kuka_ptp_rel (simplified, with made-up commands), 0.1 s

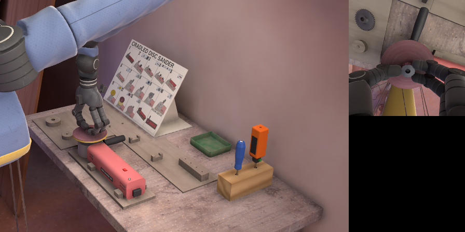R joints 108 10 -125 127 -55 -3 -74, 508 24 103, 0 -1 -100, 8 -100 1, 19, tips 0 -21 158, 15 20 159, -15 21 160. Torso joints 779. Base. Camera -509 -1361 1026, 65 62 -45, 71 -71 5

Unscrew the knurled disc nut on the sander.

PTP_REL {A1 0.32, A2 -0.01, A3 -0.43, A4 0.03, A5 0.81, A6 0.21, A7 -10.78}
GRIP(4.1)
